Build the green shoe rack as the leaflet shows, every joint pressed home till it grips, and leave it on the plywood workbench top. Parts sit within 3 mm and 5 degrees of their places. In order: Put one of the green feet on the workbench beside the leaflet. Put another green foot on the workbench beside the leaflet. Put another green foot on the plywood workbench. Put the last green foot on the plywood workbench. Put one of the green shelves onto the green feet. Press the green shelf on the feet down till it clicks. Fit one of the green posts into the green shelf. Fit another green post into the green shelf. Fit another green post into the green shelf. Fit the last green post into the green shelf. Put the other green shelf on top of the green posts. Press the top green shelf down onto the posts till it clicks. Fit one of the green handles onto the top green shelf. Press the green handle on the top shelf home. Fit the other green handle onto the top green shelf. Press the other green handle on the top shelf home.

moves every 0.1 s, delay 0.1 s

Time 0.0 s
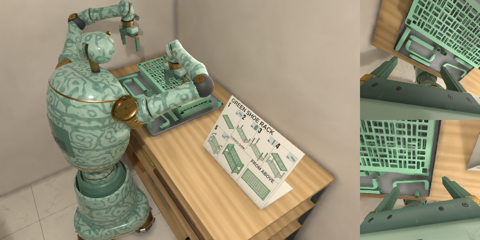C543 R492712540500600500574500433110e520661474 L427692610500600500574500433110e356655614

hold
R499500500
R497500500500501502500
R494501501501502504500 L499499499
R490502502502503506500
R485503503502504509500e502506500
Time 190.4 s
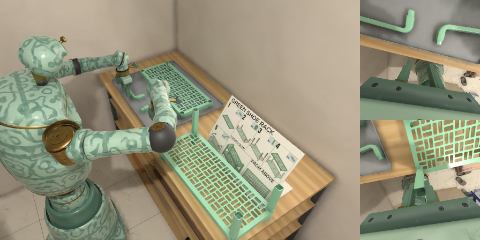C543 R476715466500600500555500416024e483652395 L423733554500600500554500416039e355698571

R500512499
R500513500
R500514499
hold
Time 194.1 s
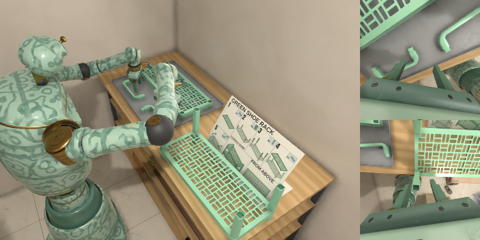C543 R487698469502600500578498438066e482646396 L438738575502600503477504403069e366702566

R534495507499468498500 L521504528503533499500
R534496507500468497500 L521504529503533499500
R535496507500468497500 L520504528503532499500
R535495507499468497500 L518503525503529499500
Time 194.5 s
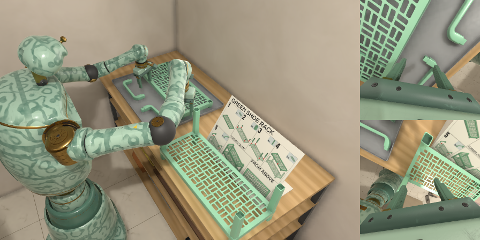C543 R502695472505600501598495481070e483651401 L447740587505600503434506425069e376702561

R534495507499468497500 L514502519503522499500
R534495507500469497500 L509500512502514498500
R532495507500470498500 L504499506
R529496506500473498500 L501499502501502499500
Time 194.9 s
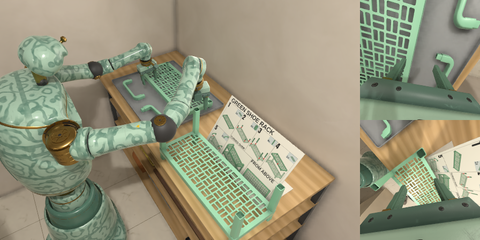C543 R517693475507600502596493528070e483656408 L452741594507600504416508447069e383697559

R521497504500480498500
R514498503500487498500
R507499501500494498500
hold
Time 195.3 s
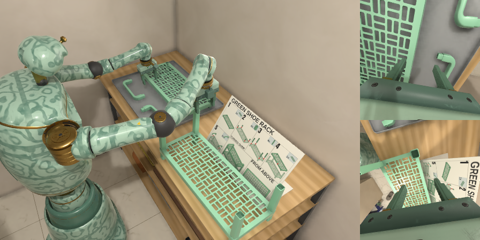C543 R525692476507600504585492552070e482657415 L452741594508600504415509448069e383697560

hold
hold
R499499500 B501502500
B504506500
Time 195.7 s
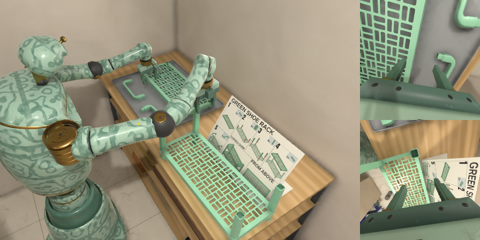C543 R525693476508600504585491552070e482658416 L452741594508600504415509447069e383697560

B506510500
B509514500
B511518500
B513521500
